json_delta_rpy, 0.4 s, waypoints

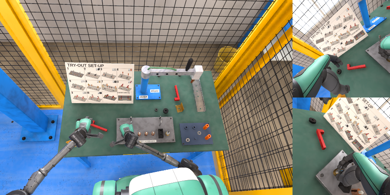R 413 134 51, -1 0 -100, 97 25 -1, 13, tips 15 32 125, 24 61 125, 6 60 125, -10 43 56, -22 42 51. L 413 328 172, 1 -1 -100, -100 0 -1, 68, tips 15 -6 124, 24 -88 125, 6 -89 125, -10 -40 66, -22 -39 60. Base. Camera 39 120 1336, 44 -10 -89, -6 -100 8

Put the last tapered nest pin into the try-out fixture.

{"right": {"position": {"x": -0.1, "y": 0.0, "z": -0.4}, "rotation": {"roll": 0.0, "pitch": -0.1, "yaw": 0.0}, "grip": 0.19, "thumb": {"thumb_x": -0.1, "thumb_y": -3.0, "thumb_z": 0.3}, "index": {"index_x": 0.3, "index_y": 3.0, "index_z": 0.3}, "middle": {"middle_x": 0.3, "middle_y": 3.4, "middle_z": 0.3}, "ring": {"ring_x": -0.5, "ring_y": -0.5, "ring_z": 0.4}, "little": {"little_x": 0.7, "little_y": -0.8, "little_z": 0.8}}, "left": {"position": {"x": 0.2, "y": 0.0, "z": 0.0}, "thumb": {"thumb_x": 0.0, "thumb_y": 0.1, "thumb_z": 0.0}, "index": {"index_x": 0.0, "index_y": -0.2, "index_z": 0.0}, "middle": {"middle_x": 0.0, "middle_y": 0.2, "middle_z": 0.0}, "ring": {"ring_x": 0.0, "ring_y": 0.0, "ring_z": 0.1}, "little": {"little_x": 0.2, "little_y": 0.0, "little_z": 0.0}}}
